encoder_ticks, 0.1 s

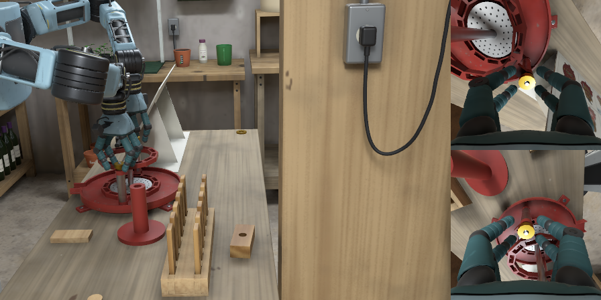R joints 82 41 -101 126 75 -80 -63, 337 -98 137, 0 0 -100, -87 49 0, 34, tips 19 -25 132, 19 25 132, -19 25 132, -19 -25 131. L joints 105 34 -124 118 89 -62 19, 380 112 136, 0 0 -100, -47 88 0, 30, tips 18 24 131, 19 -23 131, -19 -23 131, -19 24 131. Torso joints 746. Base. Camera 387 -1365 596, 16 93 -33, 98 -18 -3
2978,2514,894,3484,2899,1134,1328,34,19,-25,132,19,25,132,-19,25,132,-19,-25,131,3244,2439,636,3396,3062,1344,2259,30,18,24,131,19,-23,131,-19,-23,131,-19,24,131,746,0,0,2048

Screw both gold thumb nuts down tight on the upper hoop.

2995,2513,876,3488,2900,1148,1054,39,19,-25,132,19,24,131,-19,25,132,-19,-25,131,3248,2439,632,3397,3066,1347,2566,31,18,22,131,19,-21,131,-19,-21,131,-19,21,131,746,0,0,2048
